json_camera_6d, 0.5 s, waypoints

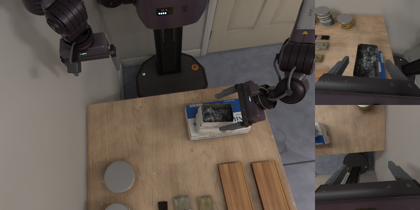R -175 -105 687, 6 39 92, -99 13 1, 110. L 200 21 747, -68 30 67, -2 -92 39, 99. Camera 1766, -7 -39 -92
{"right": {"position": [-0.175, -0.105, 0.687], "rotation": [0.119, 0.912, -0.393, -0.991, 0.135, 0.012], "gripper": 0.110}, "left": {"position": [0.200, 0.021, 0.747], "rotation": [-0.737, -0.248, -0.628, -0.021, -0.921, 0.389], "gripper": 0.099}}

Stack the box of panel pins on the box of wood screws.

{"right": {"position": [-0.174, -0.105, 0.687], "rotation": [0.119, 0.911, -0.395, -0.991, 0.135, 0.012], "gripper": 0.110}, "left": {"position": [0.240, -0.013, 0.667], "rotation": [-0.737, -0.249, -0.628, -0.021, -0.921, 0.390], "gripper": 0.099}}
